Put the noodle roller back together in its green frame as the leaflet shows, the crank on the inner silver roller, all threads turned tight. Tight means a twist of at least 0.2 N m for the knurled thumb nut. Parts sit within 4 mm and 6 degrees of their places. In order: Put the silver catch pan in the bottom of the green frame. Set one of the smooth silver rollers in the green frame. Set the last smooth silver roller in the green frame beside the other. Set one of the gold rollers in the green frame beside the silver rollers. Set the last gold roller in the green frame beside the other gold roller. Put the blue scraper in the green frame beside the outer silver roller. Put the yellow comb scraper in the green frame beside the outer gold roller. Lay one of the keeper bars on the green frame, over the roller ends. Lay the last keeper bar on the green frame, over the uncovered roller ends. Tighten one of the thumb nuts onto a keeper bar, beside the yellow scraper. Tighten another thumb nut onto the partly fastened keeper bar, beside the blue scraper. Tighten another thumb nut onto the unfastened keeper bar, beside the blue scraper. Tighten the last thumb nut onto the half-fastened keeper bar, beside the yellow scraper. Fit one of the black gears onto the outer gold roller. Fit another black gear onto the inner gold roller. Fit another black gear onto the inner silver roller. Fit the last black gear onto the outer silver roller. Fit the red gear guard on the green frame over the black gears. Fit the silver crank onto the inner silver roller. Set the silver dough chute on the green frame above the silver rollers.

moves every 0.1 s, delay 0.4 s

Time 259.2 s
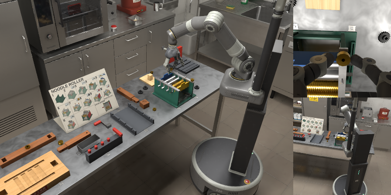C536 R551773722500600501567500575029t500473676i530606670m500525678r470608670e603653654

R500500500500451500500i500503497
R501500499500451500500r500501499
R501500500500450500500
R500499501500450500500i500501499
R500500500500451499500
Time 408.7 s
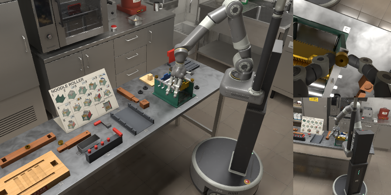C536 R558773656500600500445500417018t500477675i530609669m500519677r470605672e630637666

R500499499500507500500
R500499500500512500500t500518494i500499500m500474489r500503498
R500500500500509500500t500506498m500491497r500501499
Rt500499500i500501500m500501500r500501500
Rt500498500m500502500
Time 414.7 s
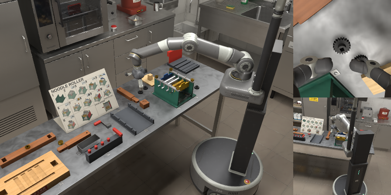C536 R492801698512599507485495599025t500473657i530624657m500521659r470622660e573696669

R501514500500504500500r500504496
R500511500500502500500i500505496
R500508500i500505496
R500504500
Ri500503497
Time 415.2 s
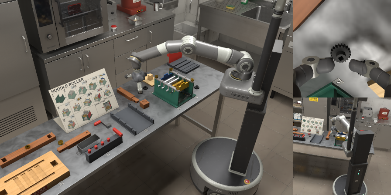C536 R492809699512599506497495600023t500475658i530621661m500522660r470623659e571701670

hold
Rt500504500m500496500
Rm500495500
Rt500504500
Rt500503500m500495500
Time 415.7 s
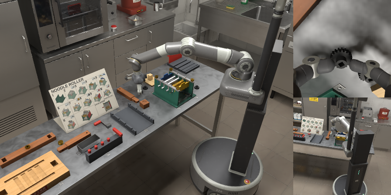C536 R492812699512599505499495600023t500476658i530624658m500522660r470625657e570703670

Rt500500499m500496498r500499501
Rt500506496i500494505m500488493r500495505
Rt500511494i500493506m500480488r500493506
Rt500512493i500492506m500479487r500493506
R500500500t500513494i500492506m500479489r500492506
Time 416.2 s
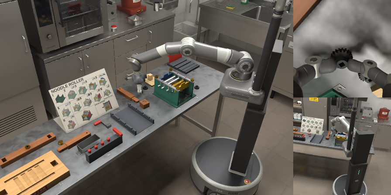C536 R492812699512599505499495600015t500479658i530624657m500518660r470625657e570703670

Rt500514494i500492506r500492506
R500499500i500492505r500492506
R500495500i500492505m500479488r500492505
R500491500i500492505r500492505
R500488500i500492505r500493504
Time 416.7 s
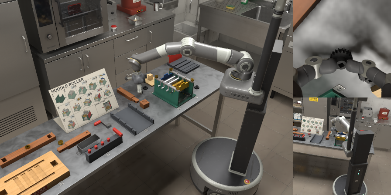C536 R492813699512599506499495600012t500480656i530615665m500516659r470616664e570704670

R501488500i500492505r500493504
R500488500i500492504r500494503
R500489500
Rr500496502
Ri500497501r500496502
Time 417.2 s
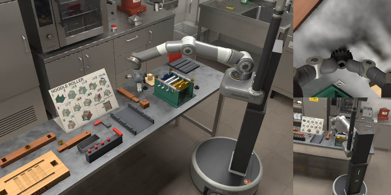C536 R492809699512599506499495600012t500481657i530603673m500516659r470604672e571701670

R500500501
hold
hold
hold
R507488500498507503500
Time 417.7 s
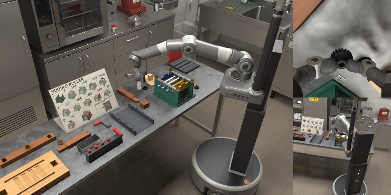C536 R492805699512599506499495600012t500481657i530595676m500516659r470597676e572699670

R514475501497514505500
R519462502495518507500
R522459502494521508500
R524455503493524508500
R527453503492525508500
R527452503491525507500
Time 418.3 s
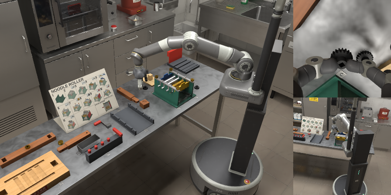C536 R495800699509600502510497599012t500481657i530594676m500516659r470596676e575690670

R527453503490525506500
R527457503488526505500
R528462503486526505500
R529471504485526504500
R529478504484527503500
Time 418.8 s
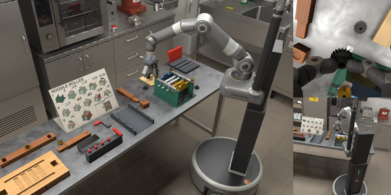C536 R509773700489599487555517582012t500481657i530594676m500516659r470596676e598657671

R529486503482527502500
R530492503481526502500
R531496504480525502500
R531497503478524501500
R530500502477523500500
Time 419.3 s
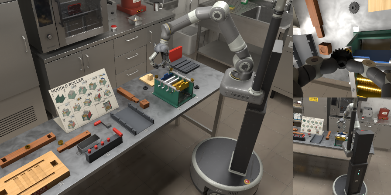C536 R523757702471592473582538542012t500481657i530594676m500516659r470596676e615644673

R530502503477522499500
R530504503476521498500
R531505503474521497500
R530508503473519497500
R530510502473517497500
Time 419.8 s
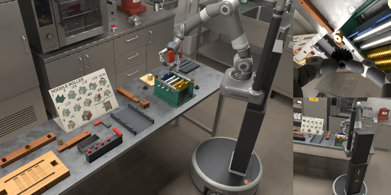C536 R540754703452577459587545482012t500481657i530594676m500516659r470596676e628639677

R530512502472516496500
R530513503471515495500
R530515503471513495500
R530517502470512495500
R530519502469511495500
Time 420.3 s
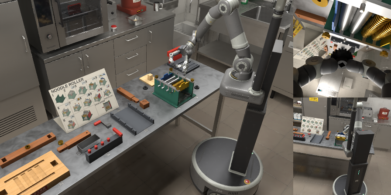C536 R556757704437557448572519434012t500481657i530594676m500516659r470596676e628640686

R529522502469509494500
R529526502469507494500
R530529501468505494500
R530532501468504494500
R528534501469503494500
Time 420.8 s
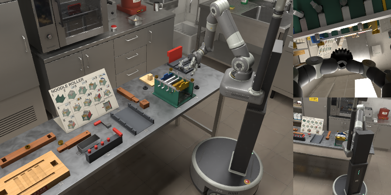C536 R572765705426532441551470420012t500481657i530594676m500516659r470596676e620652706

R522531499473501495500
R516525497478500496500
R509518495485500497500
R503511494492500497500
R500505496497500498500
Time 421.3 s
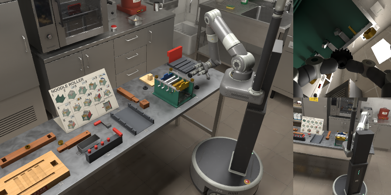C536 R588780706422504438536422449012t500481657i530594676m500516659r470596676e621682738

hold
R500500500500500500500
hold
hold
R498499499
